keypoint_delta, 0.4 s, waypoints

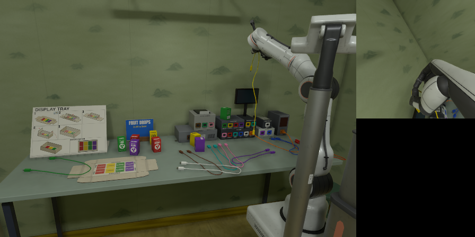R 490 -34 1397, -12 35 93, 98 -11 17, 0, tips 25 56 155, 26 74 157, 10 64 89, -14 61 79, -31 59 72. Base. Camera 1391, 0 27 96, 100 -1 0

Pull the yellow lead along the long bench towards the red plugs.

R500499500500503499500503499t500511494i502489493m500500500r500500500l501500500 B500500500
